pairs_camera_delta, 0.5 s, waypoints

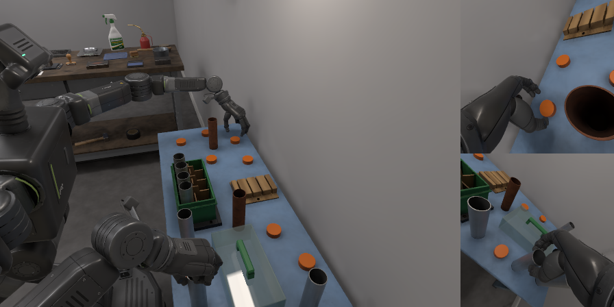R -73 255 563, 0 82 57, 91 -24 35, 31, tips 15 24 124, 24 70 125, 6 71 125, -10 41 62, -21 39 56. L 22 -99 1194, 1 82 57, -91 -24 35, 57, tips 15 -11 124, 24 -82 125, 6 -83 125, -10 -40 66, -21 -39 60. Base. Camera 659, 0 -82 -57

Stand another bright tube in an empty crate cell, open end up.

R: position x=+1 y=-40 z=-26 rotation rx=+0.2 ry=-0.2 rz=-0.5 grip=-15 thumb thumb_x=+1 thumb_y=+18 thumb_z=-4 index index_x=-1 index_y=-10 index_z=-2 middle middle_x=+0 middle_y=-10 middle_z=-3 ring ring_x=+0 ring_y=+1 ring_z=-5 little little_x=+0 little_y=+1 little_z=-4 | L: position x=+0 y=+0 z=+0 grip=+1 thumb thumb_x=+0 thumb_y=+0 thumb_z=+0 index index_x=+0 index_y=+0 index_z=+0 middle middle_x=+0 middle_y=+0 middle_z=+0 ring ring_x=+0 ring_y=+0 ring_z=+0 little little_x=+0 little_y=+0 little_z=-1 | base forward=+0 left=+0 turn_left=+0.0
